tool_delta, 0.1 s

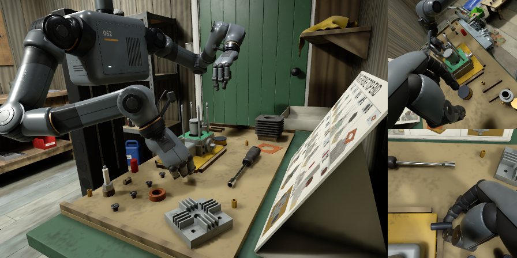R -40 270 580, 12 84 53, 59 37 -71, 0, tips 17 36 123, 25 58 125, 6 44 66, -13 41 59. L 104 87 929, 0 100 0, 49 0 87, 15, tips 17 -24 124, 25 -68 125, 6 -44 75, -13 -40 67. Base. Camera 301, -1 26 96, 100 5 0

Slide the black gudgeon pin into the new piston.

R507495494499498497500t501505499i499495498m500500500r500500500 L500500500500500500501t500500500i500500500m500500500r500500500 B500500500
